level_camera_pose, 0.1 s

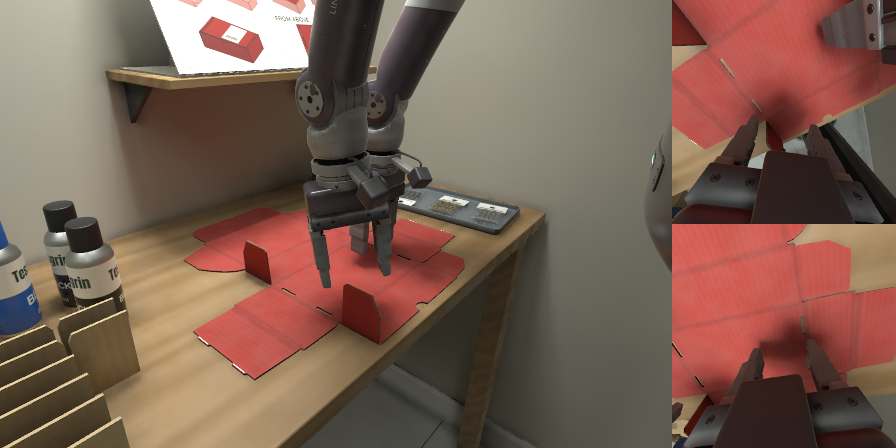R 66 310 625, -1 100 0, 67 0 74, 62. L 29 279 471, 14 99 -2, 97 -14 17, 69. Base. Camera 347, 1 41 91, 100 -2 0
R517577406499600500567500574062 L507570368514599498597486517069 B500500500

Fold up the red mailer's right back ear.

R517577414497600503567500574037 L503572372508600497598492480088
